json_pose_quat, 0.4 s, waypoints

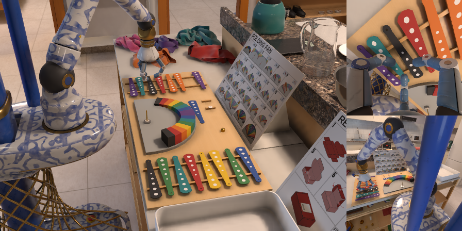R 399 314 852, 0 -1 -100, 47 -88 1, 40, tips 0 -28 132, 24 14 133, -24 14 133. Base. Camera 216 -1170 1573, 16 84 -52, 98 -20 -2
{"arm": {"position": [0.399, 0.314, 0.852], "rotation": [0.006, 0.970, 0.244, -0.004], "gripper": 0.040, "thumb": [0.000, -0.028, 0.132], "index": [0.024, 0.014, 0.133], "middle": [-0.024, 0.014, 0.133]}, "base": [0.000, 0.000, 0.000]}

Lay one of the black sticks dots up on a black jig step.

{"arm": {"position": [0.400, 0.319, 0.844], "rotation": [0.003, 0.974, 0.228, 0.001], "gripper": 0.039, "middle": [-0.024, 0.014, 0.132]}}
